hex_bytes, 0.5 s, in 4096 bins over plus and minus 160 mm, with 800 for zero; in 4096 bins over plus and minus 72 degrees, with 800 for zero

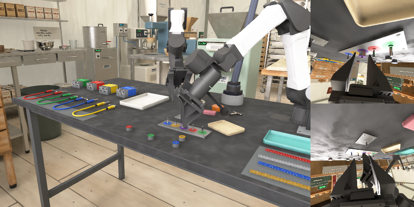R 92 238 868, 6 73 -68, 100 -1 9, 40. L 103 285 739, -64 77 -2, 4 0 -100, 36. Camera 308, 0 28 96, 100 -1 0

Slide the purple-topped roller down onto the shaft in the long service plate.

7FD8057FF8008008007A279C7F55CB8058057FE00F
